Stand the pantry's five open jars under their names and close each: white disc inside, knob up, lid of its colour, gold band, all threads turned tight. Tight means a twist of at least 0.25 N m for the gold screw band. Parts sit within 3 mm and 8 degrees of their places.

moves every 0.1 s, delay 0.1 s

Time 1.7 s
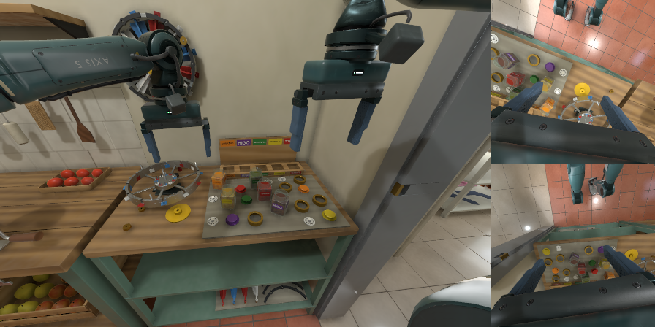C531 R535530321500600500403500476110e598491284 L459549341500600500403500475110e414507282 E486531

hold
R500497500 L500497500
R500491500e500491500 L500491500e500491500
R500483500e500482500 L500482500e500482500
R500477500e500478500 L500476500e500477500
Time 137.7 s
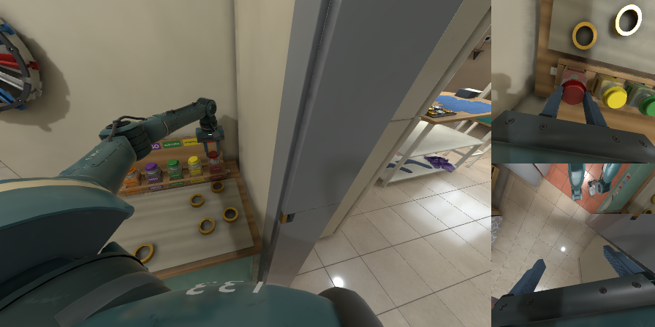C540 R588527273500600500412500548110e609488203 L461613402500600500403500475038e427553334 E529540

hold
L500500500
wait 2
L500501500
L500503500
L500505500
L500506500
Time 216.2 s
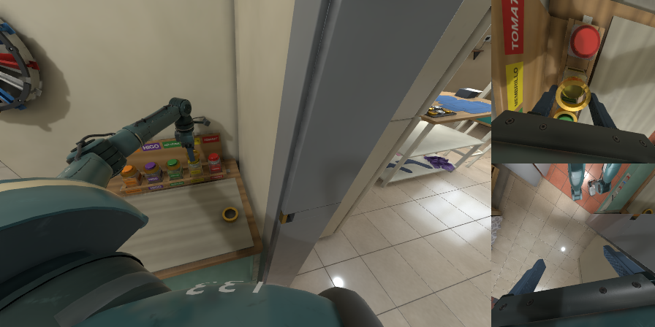C540 R588527273500600500412500548110e609488203 L439611396500600501525501403058e412560326 E529540

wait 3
L500501500
L499503500
L499505500
L499505500
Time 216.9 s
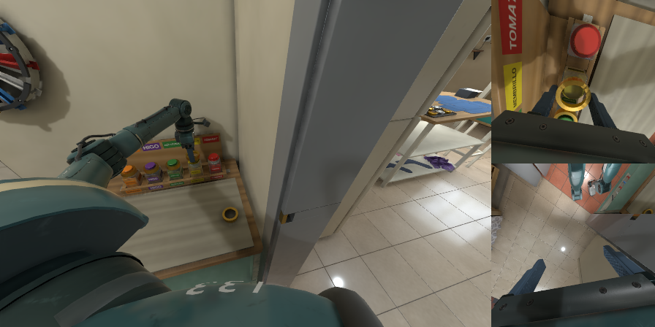C540 R588527273500600500412500548110e609488203 L439612396500600501525500403058e412561326 E529540

L500505500
L500505500
L500506500
L500506499
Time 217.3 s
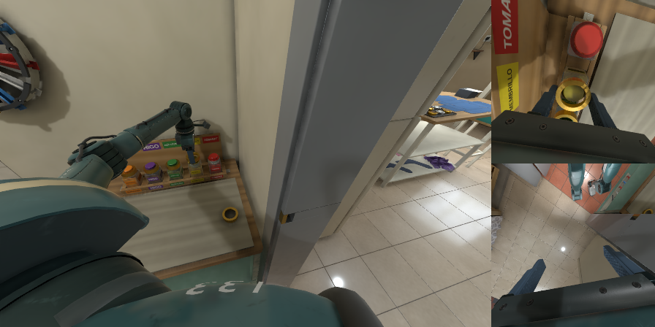C540 R588527273500600500412500548110e609488203 L439614396500600501525501403058e412561325 E529540

L500506499
L500505500
L500505501
L500505500
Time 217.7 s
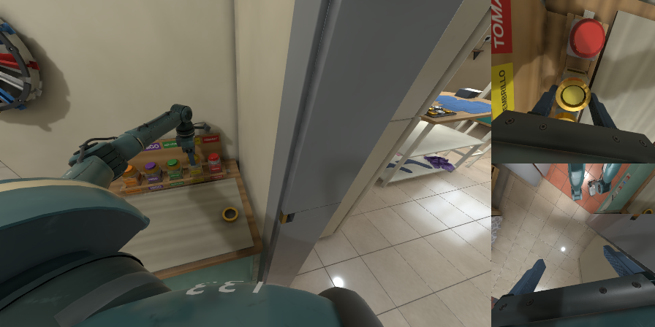C540 R588527273500600500412500548110e609488203 L439617396500600501525500403058e412562325 E529540

L500505500
L500504500
L500500500
hold
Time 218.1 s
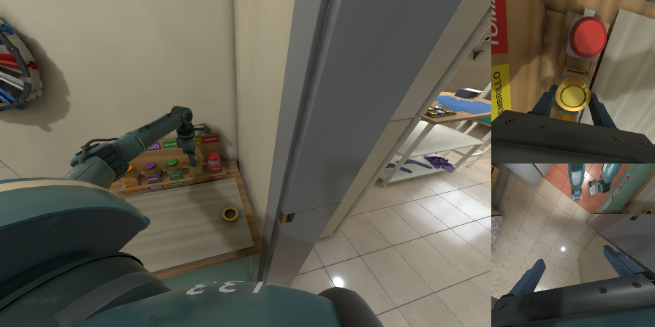C540 R588527273500600500412500548110e609488204 L439618396500600500524500403058e412563325 E529540

hold
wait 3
L500501501501510500500
L500501501501523500500
L500501501500537500500
